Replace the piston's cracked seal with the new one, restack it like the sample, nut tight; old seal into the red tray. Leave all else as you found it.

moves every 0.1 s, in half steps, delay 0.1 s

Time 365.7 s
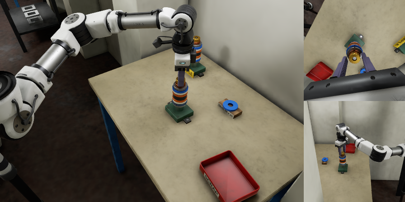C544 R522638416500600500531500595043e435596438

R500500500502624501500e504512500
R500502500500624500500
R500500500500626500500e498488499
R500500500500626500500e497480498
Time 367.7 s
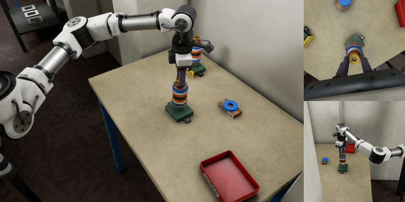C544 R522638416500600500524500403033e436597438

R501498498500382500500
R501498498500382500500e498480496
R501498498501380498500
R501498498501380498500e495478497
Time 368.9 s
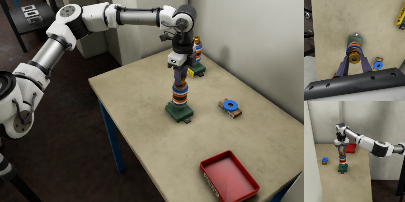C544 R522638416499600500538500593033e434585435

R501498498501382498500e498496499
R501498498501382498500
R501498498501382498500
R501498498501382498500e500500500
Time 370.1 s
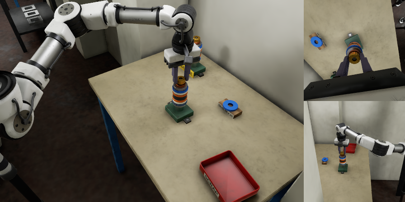C544 R522637416500600500414500448033e434584435

R501498498500390500500
R501498498500428500500
hold
hold
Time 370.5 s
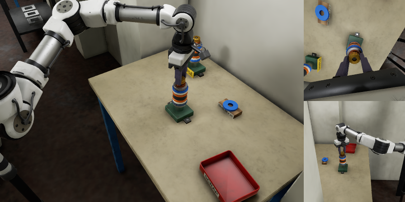C544 R523637416500600500452500412033e433582434

R501498498500500500500
hold
hold
R501498498500502500510
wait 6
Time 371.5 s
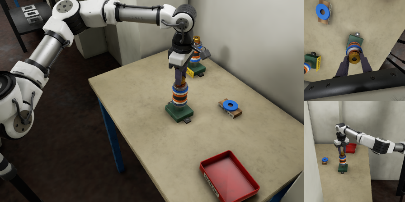C544 R523637416500600500453500412033e433582434

R500500500
R499502502500508500500
R499502502500546500500e498506503
R500500500500588500500
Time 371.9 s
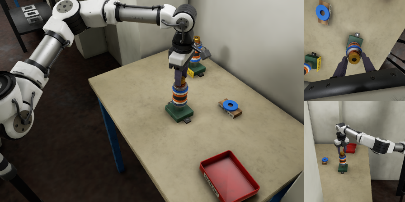C544 R523637416500600500448500415043e433582434

R500500500500612500500e502522508
R500500500500618500500
R500500500500618500500e503524507
R500500500500618500500
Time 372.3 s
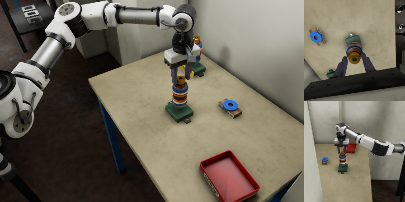C544 R523637416500600500403500476043e434587436

R500500500500618500500e504520505
R500500500500618500500
R500500500502618501500e505518503
R500500500502618501500
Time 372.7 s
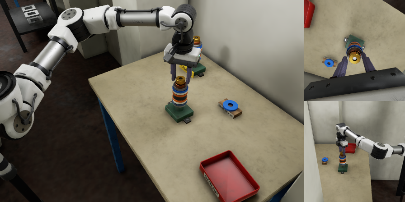C544 R523637416501600500417501556043e435592437

R500500500501618503500e506516502
R500500500499618502500
R500500500500618500500e503514502
R500502500500618500500
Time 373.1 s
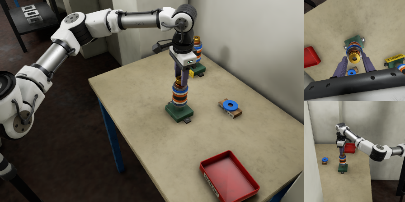C544 R523637416500600500486500599043e436596437

R500500500500618500500e503514502
R500500500500618500500
R500500500500618500500e502508501
R500500500500618500500e499486497
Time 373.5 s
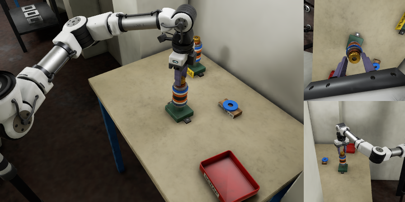C544 R523637416500600500564500577043e436599438

R500500500500618500500e497482498
R500498500500618500500
R500500500500618500500e504508500
R500502500500618500500
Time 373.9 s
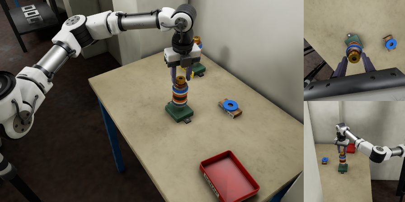C544 R522637416500600500600500503043e436598438

R500500500500618500500e498490499
R500500500500618500500e497484498
R500498500502618501500
R500500500500618500500e504510500
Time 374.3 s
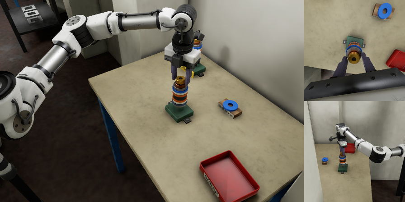C544 R523637416500600500570500428043e436597437

R500500500500618500500
R500500500500610500460e501514503
R500500500500572500460
R500502500499530502460
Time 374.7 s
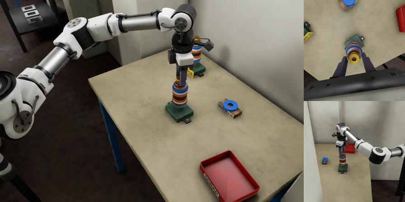C544 R523637416500600500498500400043e436599438

hold
R500500500500500500466
hold
R501500498500492500500
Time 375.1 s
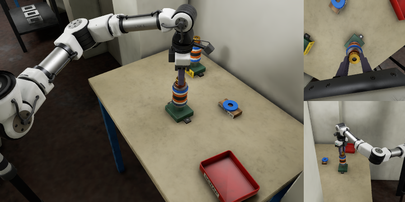C544 R523637416500600500492500400032e436600438

R501500498500452500500e498492499
R499500497500410500500
R499500497501386498500e496486500
R501500498500382500500e497482498
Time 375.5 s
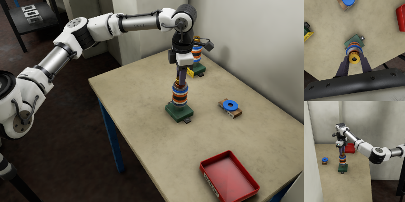C544 R522637416500600500533500406031e436598438

R501500498500382500500
R501500498501382498500e497484498
R501500498500382500500e495480497
R501500498500380500500
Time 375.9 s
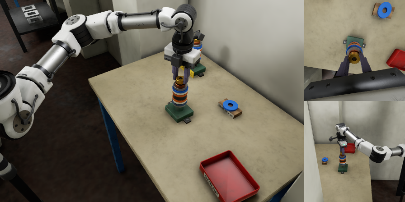C544 R522637416500600500592500461031e435594437

R501500498500382500500e498480496
R501500498500382500500
R501500498501382498500e496476495
R501500498500382500500
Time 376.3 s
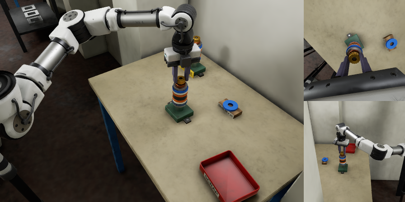C544 R522637416500600500590500543031e434590437

R501500498500382500500e498472492
R501500498500382500500
R501500498500382500500
R501500498500382500500e497472491
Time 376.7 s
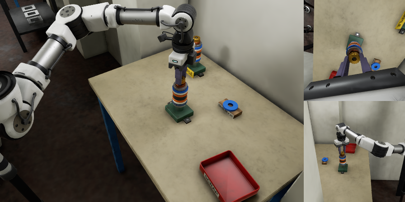C544 R523637416500600500529500596031e434586435

R501500498500382500500e499484494
R501500498500382500500e500500500
R501500498500382500500
R501500498502382501500e502506501
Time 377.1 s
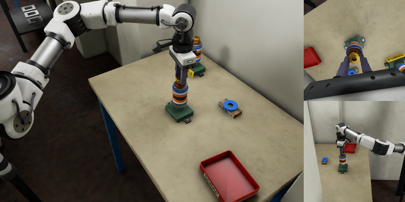C544 R523637416500600500448500586031e433584435

R501500498502382501500
R501500498500382500500
R501500498500382500500e500502500
R501500498502382501500
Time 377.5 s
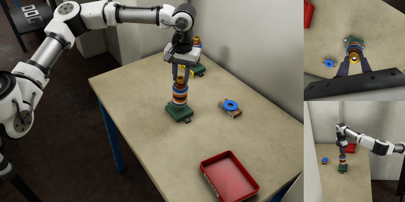C544 R522637416500600500402500519031e433584435

R501500498500382500500
R501500498500382500500
R501500498500382500500e499474490
R501500498500390500500
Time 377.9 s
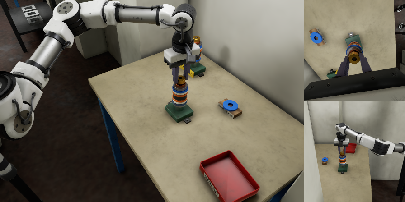C544 R522637416500600500420500440031e433581434

R501500498500428500500
R501500498500470500500
hold
hold
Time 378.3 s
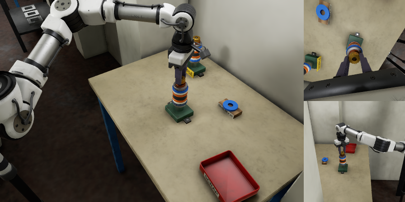C544 R522637416500600500453500412031e433579433

R501500498500502500512
hold
hold
hold
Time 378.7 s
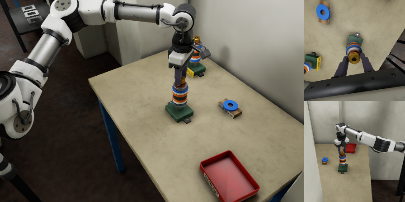C544 R523637416500600500452500412043e433579433

R499500502500508500500
R499500502500546500500e500508504
R500500500500588500500
R500500500500612500500e503524509
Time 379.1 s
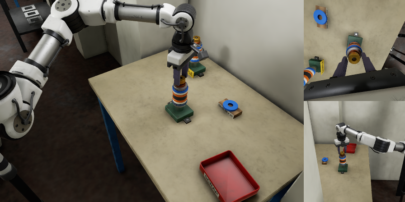C544 R523637416500600500428500431043e433581434

R500500500500618500500
R500500500500618500500e505524508
R500500500502618501500
R500500500500618500500e506524506
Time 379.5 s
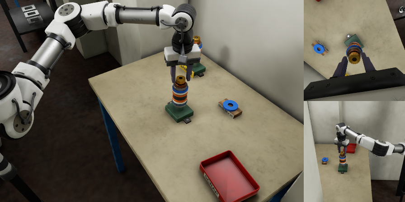C544 R523637416500600500400500507043e434586435

R500502500500618500500
R500500500500618500500e504520505
R500500500502618501500
R500498500500618500500e506512502
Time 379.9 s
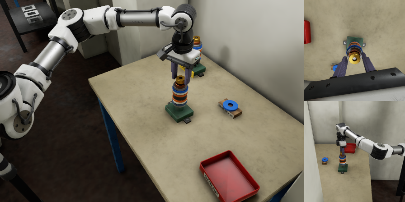C544 R523637416500600500438500579043e435591437

R500502500499618502500
R500500500500618500500
R501500498500618500500e503514502
R500500500500618500500
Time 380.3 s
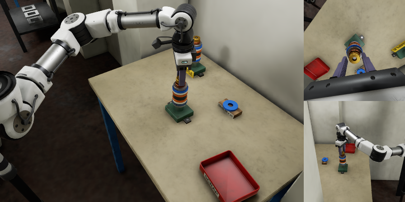C544 R522637416500600500517500598043e435595437

R500500500500618500500
R500500500500616500500e506518502
R500500500502616501500e504510500
R500500500502618501500e497484498
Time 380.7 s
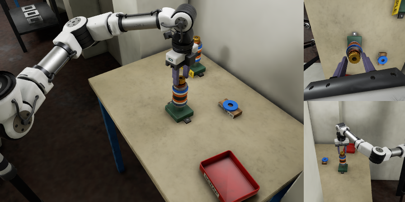C544 R523637416500600500584500554043e436598438

R500500500500618500500e497482498
R500500500500618500500
R500500500500618500500e502510501
R500502500500618500500
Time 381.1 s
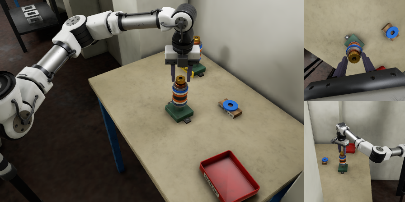C544 R522637416500600500596500473043e436597438

R500498500500618500500e498488499
R500500500499618502500e497484498
R500500500500618500500
R500502500500618500500e503516502
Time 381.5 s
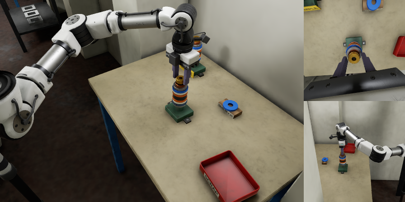C544 R522637416500600500545500410043e436597437

R500500500500610500460
R500498500500570500460e503502499
R500500500500528500460
R500500500500504500460
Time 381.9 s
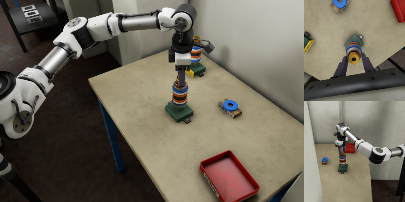C544 R523637416500600500494500400033e436598438

hold
hold
R501500498500492500500
R501500498500454500500
R499500497500410500500e498490499
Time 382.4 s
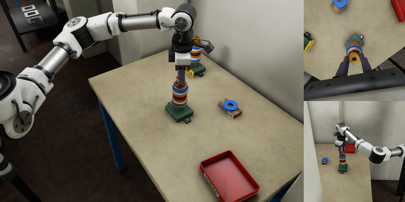C544 R523637416500600500505500400033e436598438

R499500497500386500500
R499500497500382500500e497482498
R499500497500380500500
R499500497500380500500e495480497
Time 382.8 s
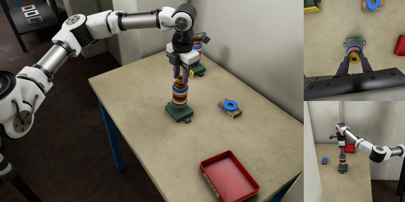C544 R522637417500600500576500435033e436595437

R499500497500380500500
R499500497500380500500e496476495
R501500498501380498500
R501500498501380498500e496476495
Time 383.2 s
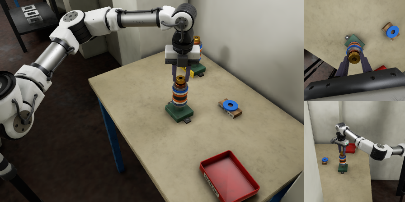C544 R522637417500600500599500513033e435591437

R501500498501380498500
R501500498501380498500e494476494
R501500498501382498500
R501500498501382498500e495472492
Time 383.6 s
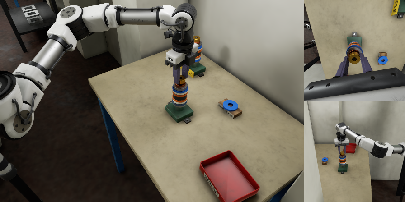C544 R522637416499600500556500583033e434587435

R501500498501382498500
R501500498501382498500e498494499
R501500498501382498500
R501500498501382498500
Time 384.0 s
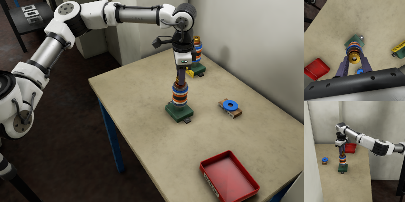C544 R522637416500600500477500597033e434584435

R501500498501382498500e502504501
R501500498501382498500
R501500498500382500500
R501500498500382500500e503500499
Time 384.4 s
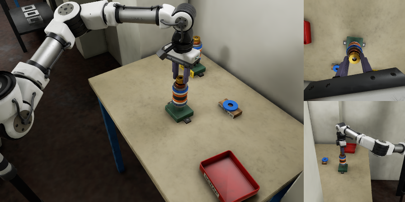C544 R522636416500600500412500548033e433584435

R501500498500382500500
R501500498500382500500
R501500498500382500500e503502499
R500500500500382500500
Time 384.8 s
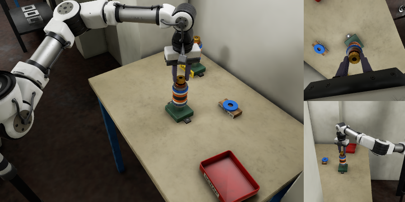C544 R523636416500600500406500467033e433584435

R500500500500382500500
R500500500500390500500e498478492
R501500498500428500500
hold
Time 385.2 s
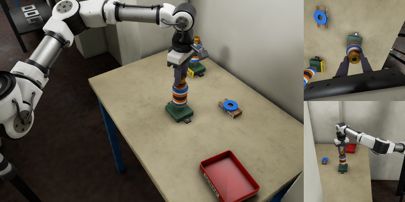C544 R523636416500600500450500413033e433581434

hold
hold
R500502500500500500510
hold
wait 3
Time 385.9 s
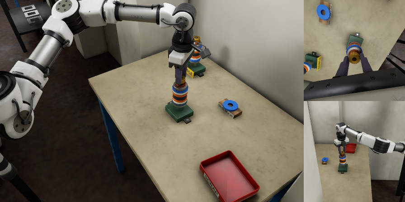C544 R523637416500600500453500412043e433581434

hold
R500498500500524500500
R500498500500568500500
R500500500500602500500e502522508
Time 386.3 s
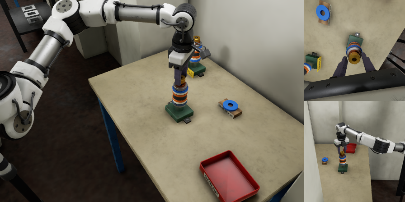C544 R523636416500600500443500418043e433583434

R500502500500612500500
R500500500500614500500e503520507
R500500500500614500500
R500500500502614501500e504520505
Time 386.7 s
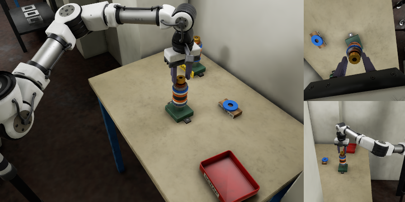C544 R523636416500600500401500484043e434588436

R500500500500614500500
R500500500499614502500e505518503
R500500500499614502500
R500500500502614501500e506514502
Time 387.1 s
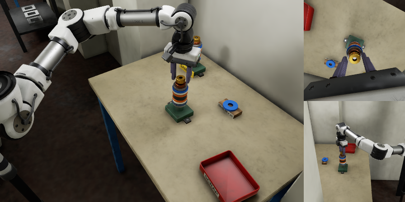C544 R523636416500600500420500560043e435592437

R501502498500614500500
R501500498500590500460
R500500500500548500460
R500500500500514500460
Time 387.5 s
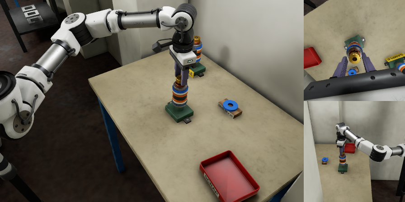C544 R523637416500600500477500597043e436595437

hold
R499500497500500500466
hold
R499500497500476500500e498492499
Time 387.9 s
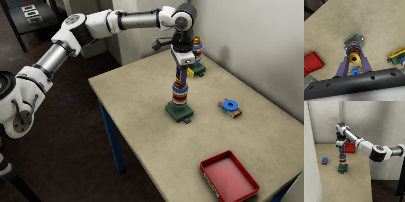C544 R523636416500600500479500598033e436595437

R499500497500434500500
R499500497500400500500e495480497
R499500497500388500500
R499500497500386500500e496478495
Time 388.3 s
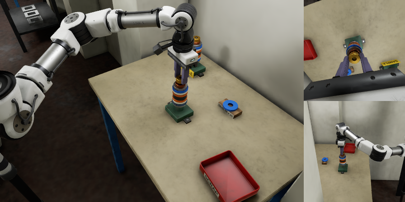C544 R523636417500600500436500577033e435592437

R499500497500386500500
R499500497500386500500e494474494
R499500497501388498500
R499500497501388498500
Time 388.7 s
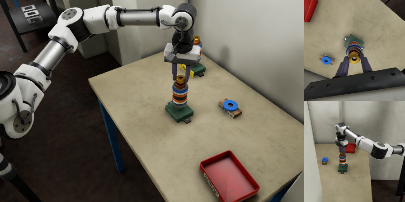C544 R522636417500600500400500508033e434588436

R501500498500386500500e497478493
R502500497498386499500
R502500497501386498500e494472491
R501498498501410498500
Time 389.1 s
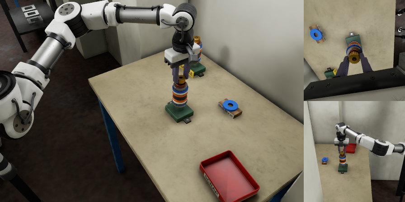C544 R522636416500600500424500435033e434583434

R501494498500454500500
R501492498498486499500
hold
hold
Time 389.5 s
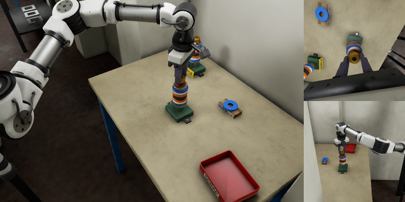C544 R522636416500600500448500415033e433581434

hold
R500480500500526500500
R497462498500552500500
R486458500500582500500e489496502
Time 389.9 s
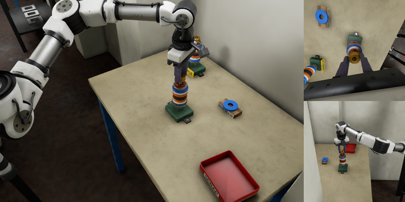C544 R522632416500600500434500425033e433581434

R473466504500600500500e480502509
R465478506499610502500e470512517
R459490505499612502500e468520520
R455498504499614502500e464526522
